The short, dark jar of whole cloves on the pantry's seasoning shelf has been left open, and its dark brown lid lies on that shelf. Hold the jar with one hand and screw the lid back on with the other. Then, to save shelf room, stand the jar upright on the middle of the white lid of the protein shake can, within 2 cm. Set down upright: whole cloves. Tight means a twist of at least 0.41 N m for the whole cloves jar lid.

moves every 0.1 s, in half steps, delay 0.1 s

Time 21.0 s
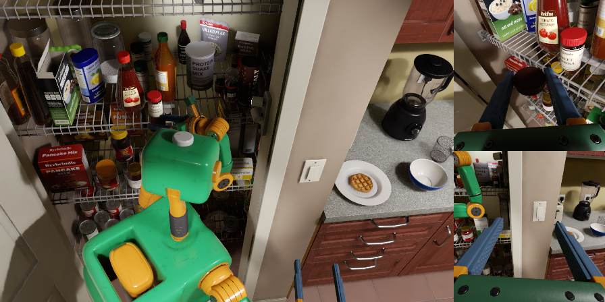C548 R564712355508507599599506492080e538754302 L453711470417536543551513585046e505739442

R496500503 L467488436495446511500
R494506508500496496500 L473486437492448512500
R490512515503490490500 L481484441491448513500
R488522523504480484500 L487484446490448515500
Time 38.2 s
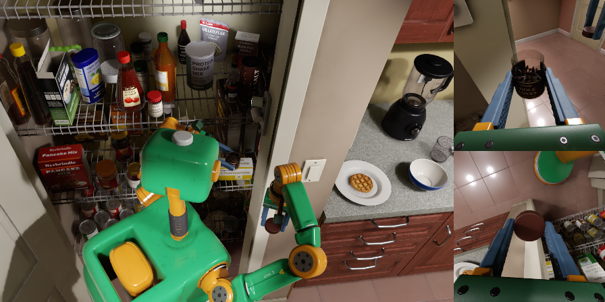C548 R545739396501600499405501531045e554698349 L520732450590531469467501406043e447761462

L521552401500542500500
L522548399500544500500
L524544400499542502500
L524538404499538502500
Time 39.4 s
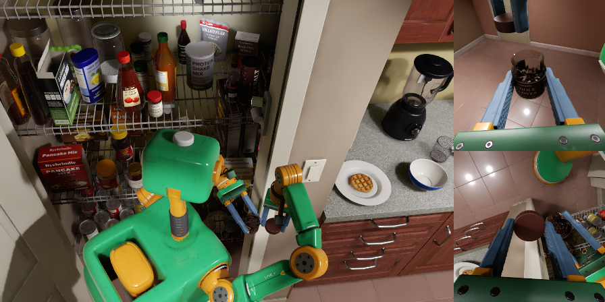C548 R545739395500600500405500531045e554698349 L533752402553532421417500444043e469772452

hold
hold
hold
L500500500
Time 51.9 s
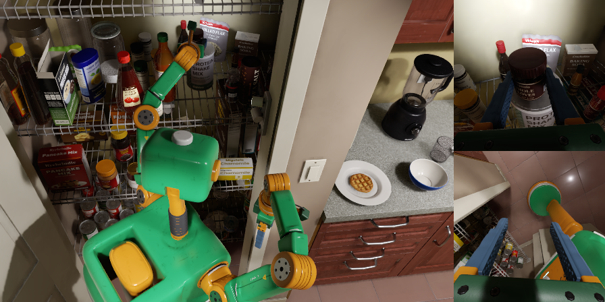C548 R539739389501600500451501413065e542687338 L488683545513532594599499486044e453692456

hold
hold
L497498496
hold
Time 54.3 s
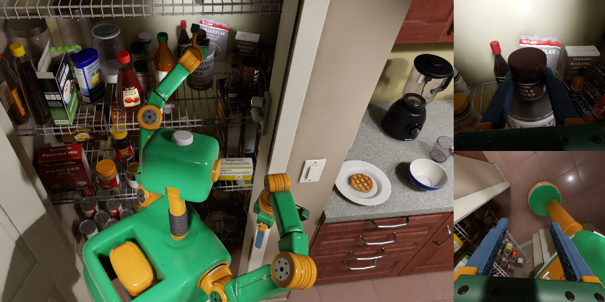C548 R539739389501600500451500413065e542687338 L491687549513529595599499486044e454694458

L500508496
L500498496
hold
hold
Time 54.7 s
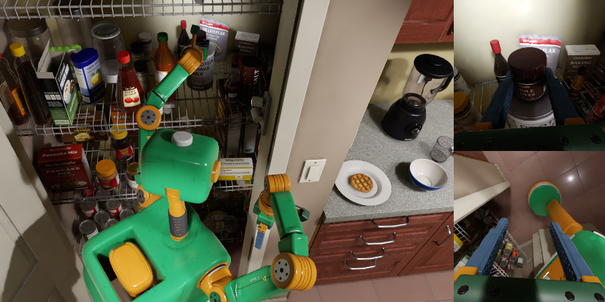C548 R539739388501600500451501413065e542687338 L490687549513529595599499486044e453694458

L499500497
hold
hold
L498498495500500500515
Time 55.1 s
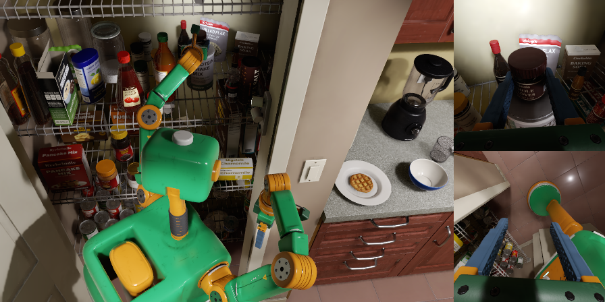C548 R539739389501600500451500413065e542687338 L491687549513529595599499486044e453694458

hold
L500500496
hold
hold
L496498485
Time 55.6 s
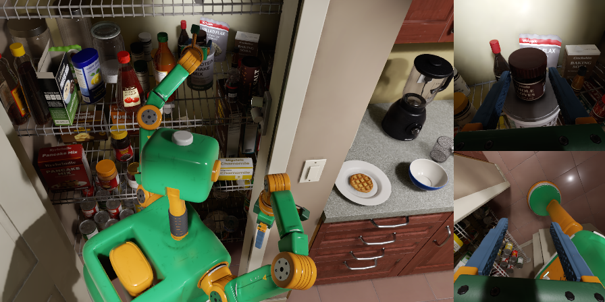C548 R539739389501600500451500413065e542687338 L491687549513529595599499486059e454694458

L497498471
L494496459
L493496452
L493496443
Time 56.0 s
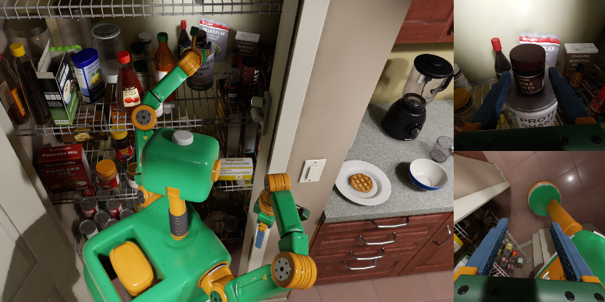C548 R539739389501600500451500413065e542687338 L490687545513529595599499486059e449693456

L493498438
L493496434
L491496433
L493496443
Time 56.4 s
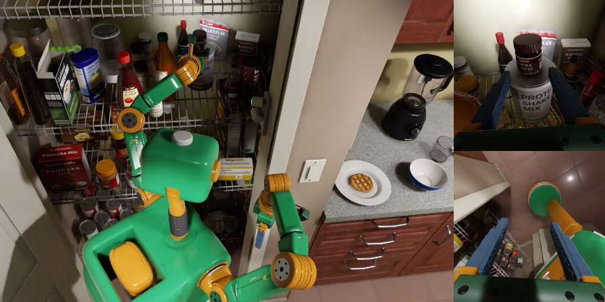C548 R539739389501600500451500413065e542687338 L488686533513528595599499486059e441692452

L495498457
L497500476
hold
hold
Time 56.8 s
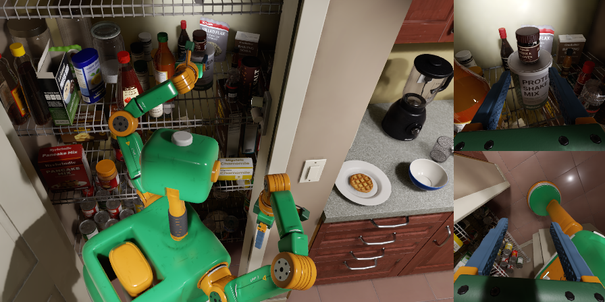C548 R539739388501600500451500413065e542687338 L487686524513528595599499486059e437692450

hold
L500498496
hold
hold
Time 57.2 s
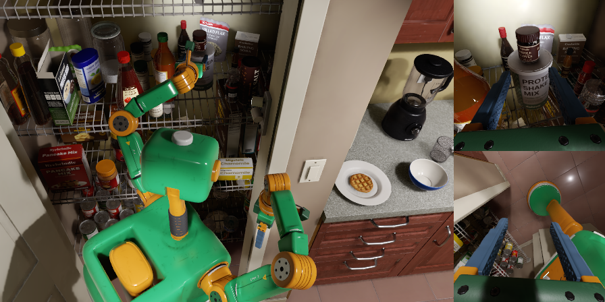C548 R539739389501600500451500413065e542687338 L487686525513529595599499487059e437692450

hold
hold
hold
hold
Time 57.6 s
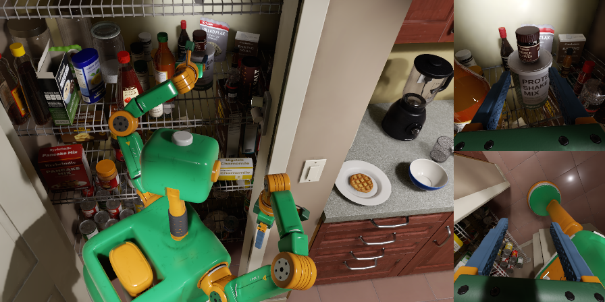C548 R539739389501600500451500413065e542687338 L487686525513529595599499487059e437692449

hold
hold
hold
hold
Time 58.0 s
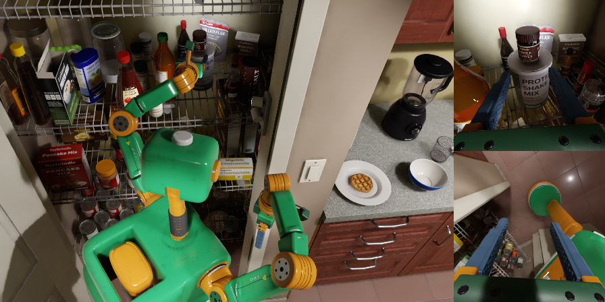C548 R539739389501600500451500413065e542687338 L487686525513529595599499487059e437692449

done
